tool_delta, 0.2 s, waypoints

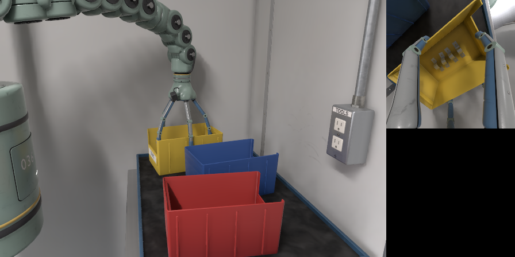R -38 329 1025, 0 100 0, -36 0 93, 162, tips 0 -89 196, 95 -31 192, 50 69 195, -51 70 195, -95 -31 192. Camera 1390, 0 28 96, 100 0 0

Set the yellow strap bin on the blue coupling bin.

R500500475499500500485t500522505i500500500m491488502r510487503
